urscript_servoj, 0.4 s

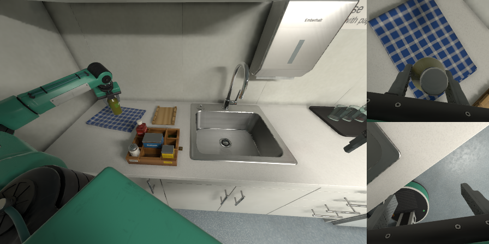R joints 105 58 -96 92 -82 97 -146, 612 -387 216, 0 0 -100, 0 -100 0, 110. L joints 105 97 -98 105 65 -89 72, 455 696 171, 19 39 -90, 90 -43 1, 53. Torso joints 674. Base. Camera 127 42 561, 64 36 -68, 49 -87 0
servoj([1.8289, 1.0093, -1.6701, 1.6037, -1.4293, 1.6848, -2.5451]) # right
rq_move(0) # right
servoj([1.8387, 1.6862, -1.7173, 1.8375, 1.1413, -1.5490, 1.2636]) # left
rq_move(132) # left
set_torso([0.674])
set_base([0.000, 0.000, 0.0000])

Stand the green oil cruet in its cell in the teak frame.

servoj([1.8135, 1.6362, -1.6554, 2.0460, 1.1870, -1.6049, 1.3239]) # left
rq_move(155) # left
set_base([0.000, 0.000, 0.0001])
